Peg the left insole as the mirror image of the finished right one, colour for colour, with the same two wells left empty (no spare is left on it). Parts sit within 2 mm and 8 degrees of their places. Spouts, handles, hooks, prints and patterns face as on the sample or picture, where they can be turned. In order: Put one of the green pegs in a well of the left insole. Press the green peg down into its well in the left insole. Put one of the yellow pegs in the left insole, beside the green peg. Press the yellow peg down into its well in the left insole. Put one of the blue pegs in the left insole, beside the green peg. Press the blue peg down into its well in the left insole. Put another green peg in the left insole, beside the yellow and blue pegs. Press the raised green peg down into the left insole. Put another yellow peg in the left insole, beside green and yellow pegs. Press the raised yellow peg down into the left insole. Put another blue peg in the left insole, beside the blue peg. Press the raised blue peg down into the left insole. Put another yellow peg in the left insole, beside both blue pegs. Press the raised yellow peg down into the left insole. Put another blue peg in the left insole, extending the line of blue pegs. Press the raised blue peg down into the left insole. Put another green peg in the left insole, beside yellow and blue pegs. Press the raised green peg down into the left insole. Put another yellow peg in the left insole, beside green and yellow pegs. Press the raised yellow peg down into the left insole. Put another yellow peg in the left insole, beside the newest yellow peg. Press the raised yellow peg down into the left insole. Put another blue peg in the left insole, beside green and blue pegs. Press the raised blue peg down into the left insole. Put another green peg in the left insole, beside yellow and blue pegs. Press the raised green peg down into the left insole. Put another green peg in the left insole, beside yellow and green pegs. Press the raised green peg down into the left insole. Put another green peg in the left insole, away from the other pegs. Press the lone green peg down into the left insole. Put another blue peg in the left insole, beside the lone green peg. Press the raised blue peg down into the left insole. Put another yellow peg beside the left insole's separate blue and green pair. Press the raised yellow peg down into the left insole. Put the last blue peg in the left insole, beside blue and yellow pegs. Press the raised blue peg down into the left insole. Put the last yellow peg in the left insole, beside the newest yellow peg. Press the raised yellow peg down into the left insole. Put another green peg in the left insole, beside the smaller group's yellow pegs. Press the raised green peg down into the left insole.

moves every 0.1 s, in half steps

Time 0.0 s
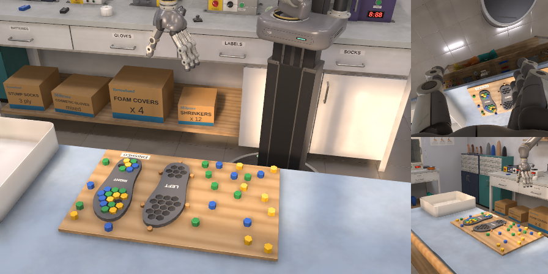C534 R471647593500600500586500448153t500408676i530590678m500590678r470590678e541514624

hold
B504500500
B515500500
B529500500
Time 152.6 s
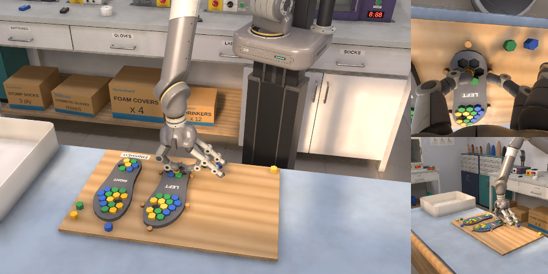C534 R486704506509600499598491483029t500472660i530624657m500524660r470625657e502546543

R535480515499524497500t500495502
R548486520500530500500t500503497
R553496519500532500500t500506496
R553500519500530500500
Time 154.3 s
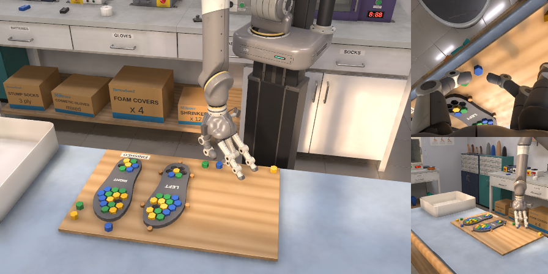C534 R515704517507599492568490427028t500473658i530624657m500524660r470625657e513538541

R502516501t500504500m500494500
R502518501t500504499m500494499
R500514500t500504499m500494499
Rm500495500
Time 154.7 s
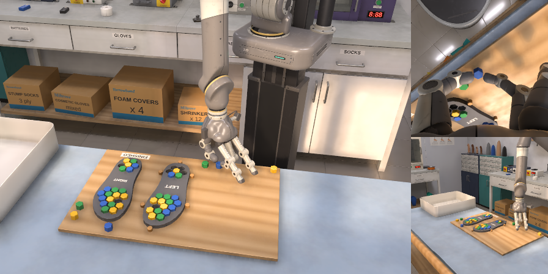C534 R515708517506600492567490426017t500477658i530624657m500517660r470625657e511541539

R499502502t500504500m500495500
Rt500504500m500495500
Rt500500499m500499499r500499501
R500498500i500496503m500498498r500496504
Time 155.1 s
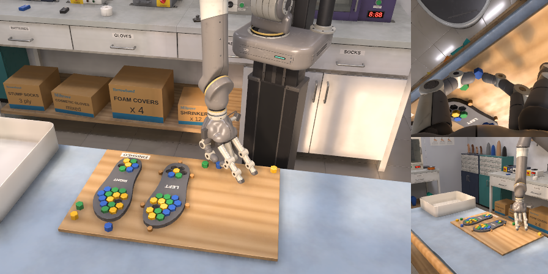C534 R515708517506599492567490426013t500479658i530624657m500515661r470625657e511541539

R500496500i500494505r500494505
R500490500t500502500i500494505m500497499
R500484500t500502500i500495504r500497502
R494474498500496500500r500497503
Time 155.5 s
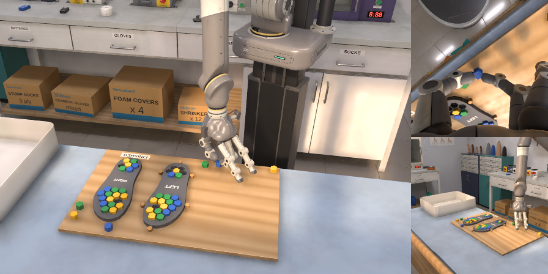C534 R515706517507600492567490426013t500478658i530618662m500514660r470619662e512539540

R484468496500488500500r500497502
R465474491502480501500
R444484485502476501500i500499501r500499501e498496506
R432494483502472501500r500499500e487506501
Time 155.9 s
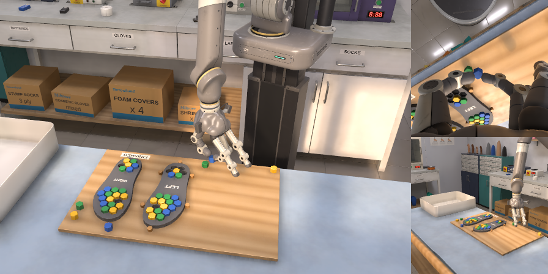C534 R507700515507600494576491436013t500478658i530616663m500514660r470616664e513536543

R428498482501472503500
R426500481501472503500
R428500482501472503500
R426500481500472504500
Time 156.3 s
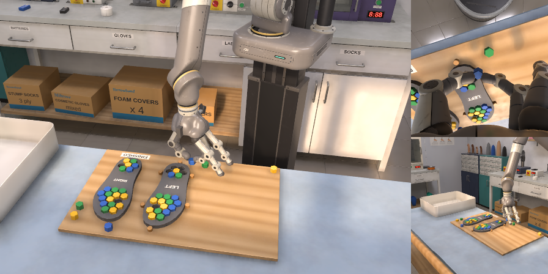C534 R491700511507600496589492455013t500478658i530616664m500514660r470614664e508539544

R430500482500472504500
R440500484501472503500
R454502487501472503500
R467504492501478503500
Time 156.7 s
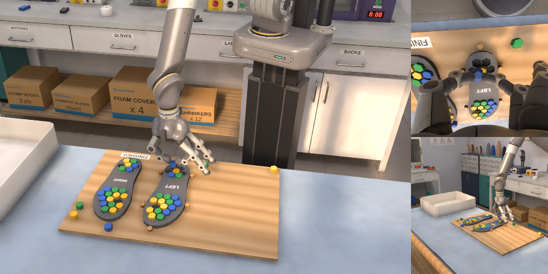C534 R477700508505600499597495476013t500478658i530616664m500514660r470615664e502543545

R479504494501484503500
R489506496499490502500
R496508499
hold
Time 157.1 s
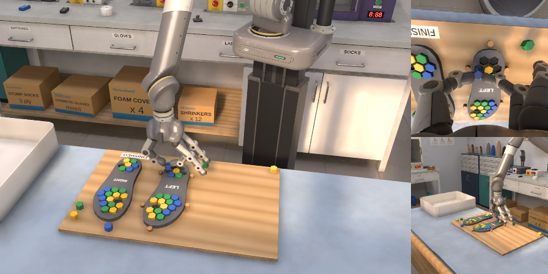C534 R474701507504600499599495484013t500478658i530616664m500514660r470615664e501545544

R500502500
R500500500500500500500
hold
R500500500
R503504499
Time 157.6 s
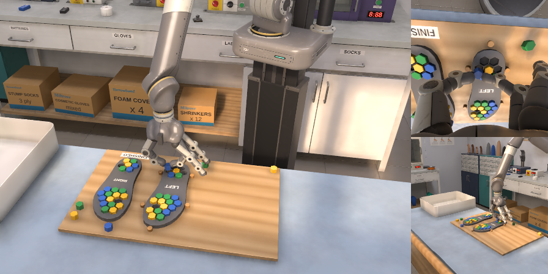C534 R474702507504600499599495484013t500478658i530616664m500514660r470615664e501545544

R504508500500498500500
R504512500
R502512501
R500512500
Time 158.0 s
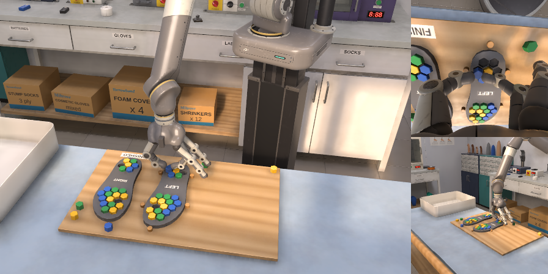C534 R475704507504600499599495485013t500478658i530616664m500514660r470615664e500547543

R500512500
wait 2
R500504500m500498499
R500502500t500501500m500499500
R500500500t500499500m500501500
R500498500t500497500m500502500
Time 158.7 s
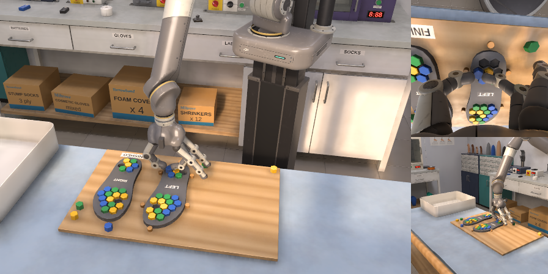C534 R475705507504600499599496485013t500478658i530616664m500515660r470615664e500548543

R500490500501500498500t500496500m500504500
R504484500t500497500i500502498m500506500r500502499
R513488499500500496500t500499500i500505496r500506496
R523496496498500493500t500501500i500507495r500507495
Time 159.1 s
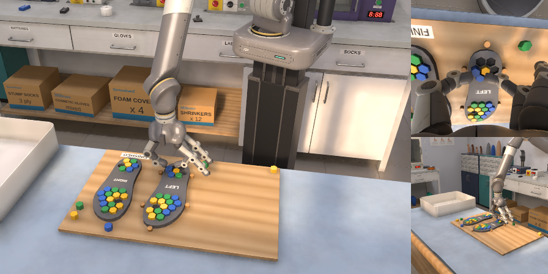C534 R477702507507600499599493484022t500475658i530619662m500520660r470618662e500546544

R520502497498502493500i500506495r500506495
R515508499500502496500i500504496r500505496
R509514499
R503520499i500502498
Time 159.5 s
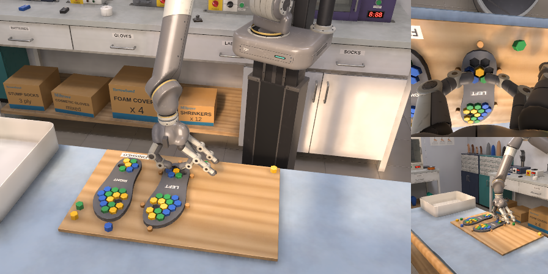C534 R480704506509600498598491484021t500477657i530623658m500521660r470625657e499547545

R500526500
R499528502
R501522503
R504518501t500497505
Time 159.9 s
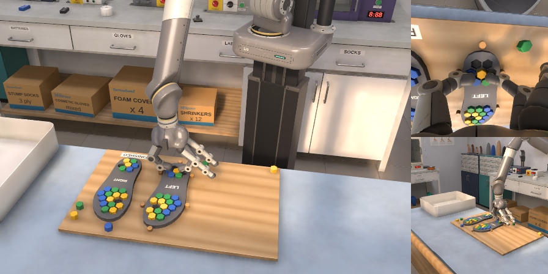C534 R479706506508600498598492484019t500480653i530625657m500522660r470625657e498549544

R504518501t500496506
Rt500495507
R506514502t500490508m500503500
R506500502t500488508e497500503
R508484501t500487509e504488508
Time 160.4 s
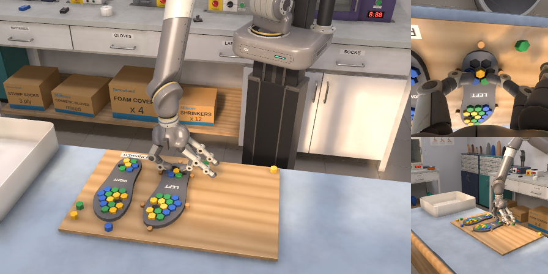C534 R480705506509600498598491484025t500476658i530625657m500524660r470625657e499548544

R520478503500500496500t500488507e510480508
R539478504500502496500t500493503
R568486506t500502498
R590496506500502500500t500505496
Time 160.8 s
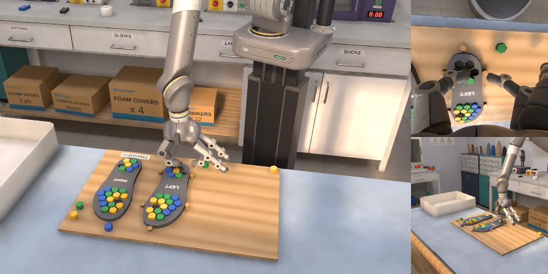C534 R491702507510599498598489483033t500468661i530625657m500525660r470625657e503543544

R598500506t500506496
R600500507500502500500
R600500507500504500500
R600500507
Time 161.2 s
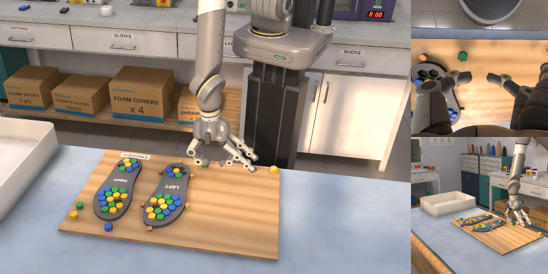C534 R513702509510600498598490480029t500473658i530625657m500525660r470625657e514539539

R600500507501502498500
R600500507501502498500
R598500506500502500500
R598500506500502500500
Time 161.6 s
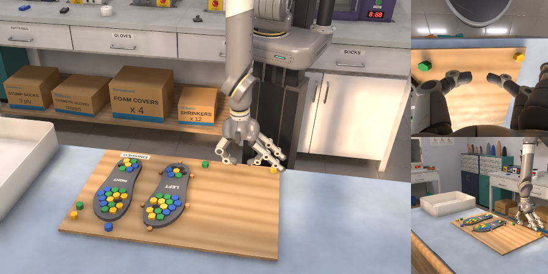C534 R536702510510600498597490478029t500473658i530625657m500525660r470625657e526537534

R600500507500502500500
R595500508501502498500
R576506507501502498500
R554510505500502500500
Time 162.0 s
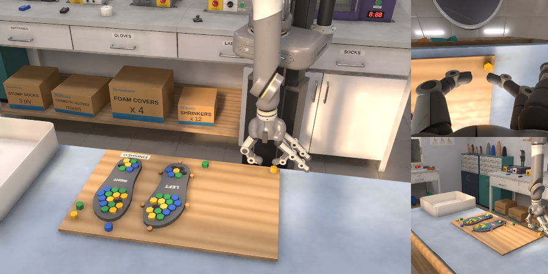C534 R554703511510600498597490477029t500473658i530625657m500525660r470625657e540536530

R533512502
R519510501
R506504500499502497500
R502500501
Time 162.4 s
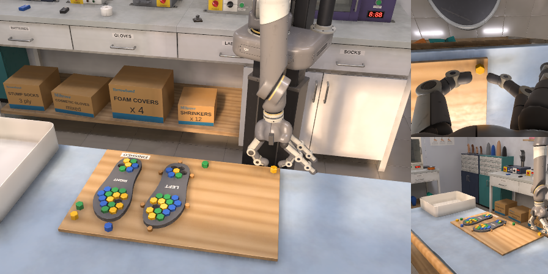C534 R558704511510599497596490475029t500473658i530625657m500525660r470625657e543538528

R500500500500500500500
R500500500
hold
R500500500t500503500m500495500
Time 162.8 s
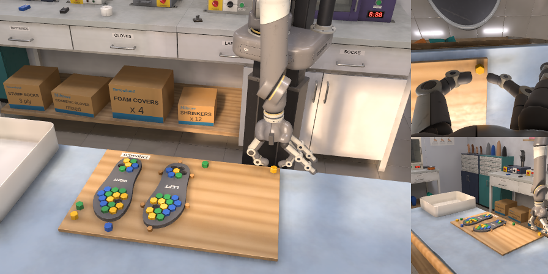C534 R558704511510599497596490476029t500473658i530625657m500525660r470625657e543538528

R504508501
R509516503500498500500t500503500m500495500
R508518503t500504500m500495500
R502512501m500495500
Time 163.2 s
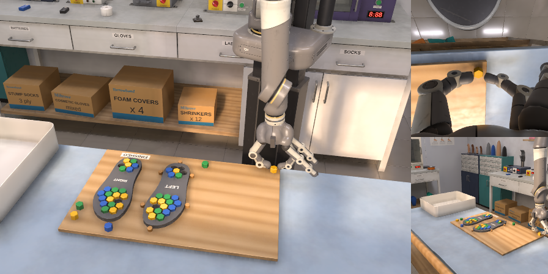C534 R559707512510599498597490476019t500477659i530625657m500519660r470625657e544540525

R500506500t500504500m500495500
Rt500504499m500494499
Rt500504499m500495499
Rt500500499i500500501m500498499
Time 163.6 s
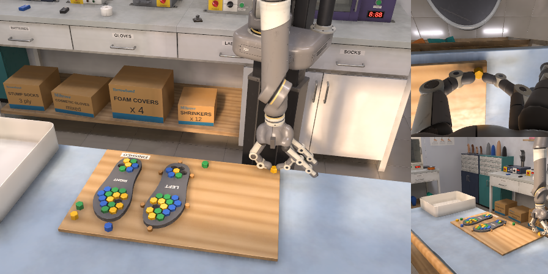C534 R560708512510599497597490476013t500479659i530625657m500515661r470625657e544541525

R499498502t500500499i500497503r500496503
R499496502i500495504r500495504
R500490500t500502499i500493506m500497499r500494505
R498482499i500494505r500495504
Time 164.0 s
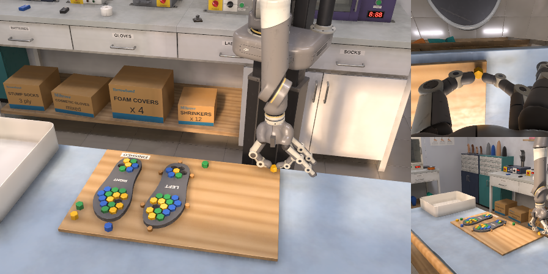C534 R559706512510599498597490477013t500479658i530619661m500515660r470619661e544540526

R494474500
R485470501i500497502r500497502
R464476499500498500500
R439484499502498501500r500499501
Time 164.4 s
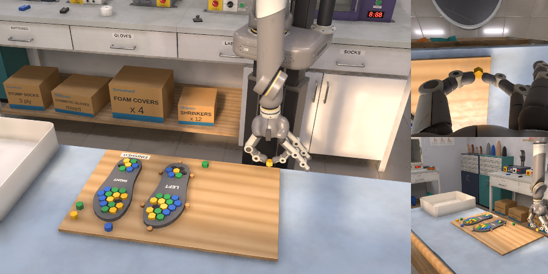C534 R554700512510600498597490478013t500479658i530616664m500515661r470616664e542535530

R416492497501498503500
R401498497
R394500499501498503500e442504517
R392500498e447506517
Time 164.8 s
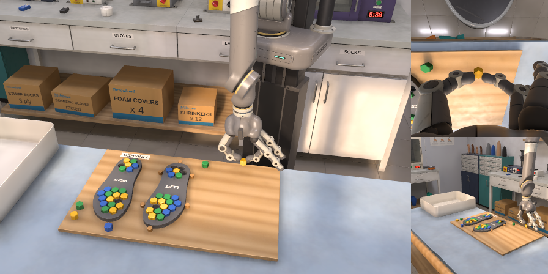C534 R531700512508600498597492479013t500479658i530616664m500515661r470616664e530534535

R396500498499498502500
R394500497501496503500
R394500497500498504500
R394500497500498504500
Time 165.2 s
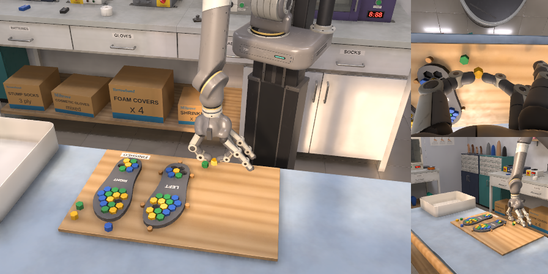C534 R508700511507600499598493481013t500479658i530616664m500515661r470616664e517536539

R396500498
R399500497499498502500
R420500498499498502500
R445502499501498503500
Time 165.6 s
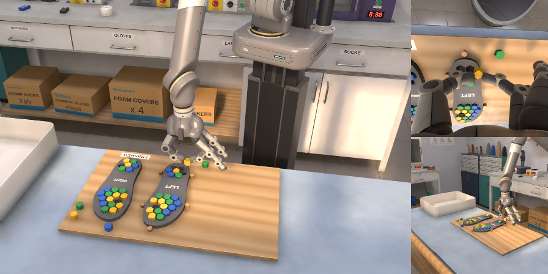C534 R488700511506600499598494483013t500479658i530616664m500515661r470616664e507540544

R467504498500498504500
R481504499
R489506500
R496508500
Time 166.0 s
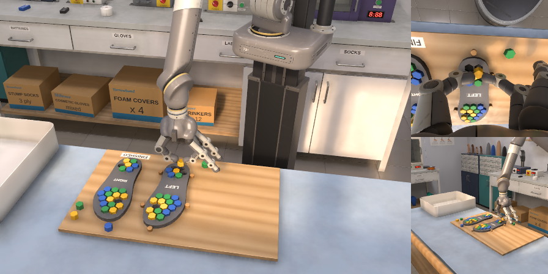C534 R484701511504600499599496484013t500479658i530616664m500515661r470616664e505542544

hold
R500502500
hold
hold
R501504498500498500500
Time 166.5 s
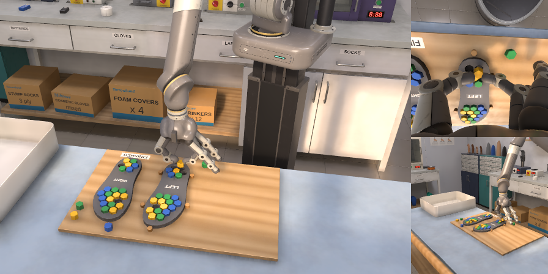C534 R484702511504600499599496483013t500479658i530616664m500515661r470616664e504542544

R503508497e503508492
R503510497e501510492
R501512498e496510494
R500512500e496510494
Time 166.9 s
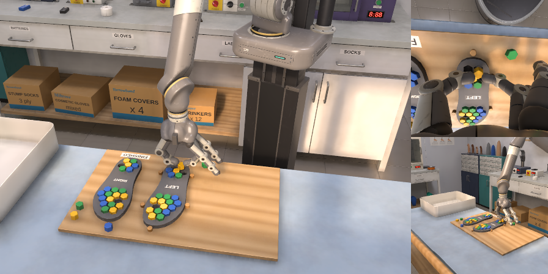C534 R484704510504600499599496484013t500479658i530616664m500515661r470616664e504544542

R500512500e496510494
Re497506497
R500504500
hold
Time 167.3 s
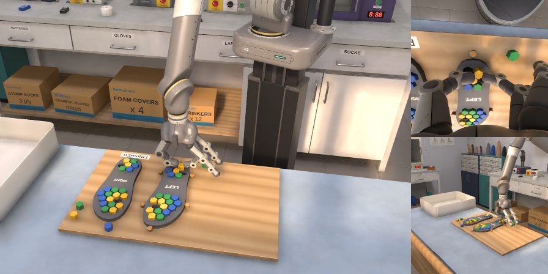C534 R484705510504600499599496484013t500479658i530616664m500515660r470616664e504545542

hold
Rt500501500
R500500500t500501500m500499500
R500498500t500499500m500501500
R500496500t500498500m500502500
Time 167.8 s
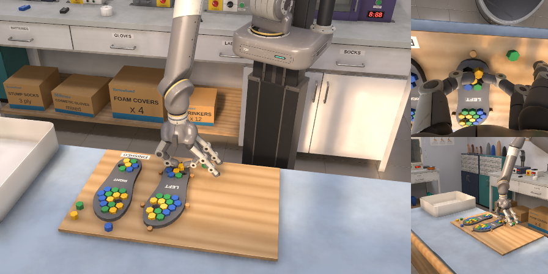C534 R484705510504600499599496484013t500479658i530616664m500515661r470616664e504545542

R503490499499500497500t500496500m500504500
R504484500500500496500t500497500i500503498m500506500r500503497
R513488500500500496500t500499500i500506495r500506495
R522496498500500494500i500507495r500507494
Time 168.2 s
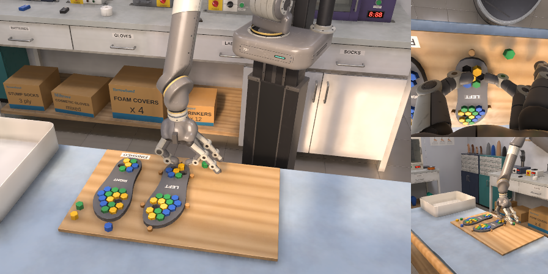C534 R486703510506600499599493484021t500476658i530618662m500520661r470618662e503543544

R522502498500500494500i500506495r500506495
R516506497500502496500r500504497
R508514501499502497500i500501499
R504522501i500504496r500501499
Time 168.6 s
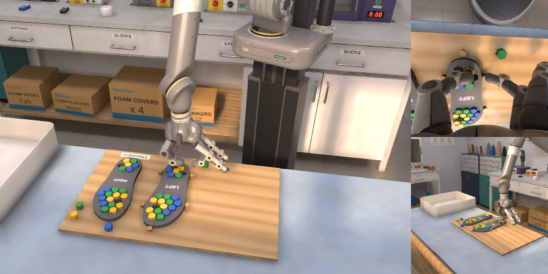C534 R489704510510600498598490484022t500477657i530621660m500521661r470625657e502544544

R499526502i500503497
R497526501i500504496
R499522502t500497504i500504496
hold
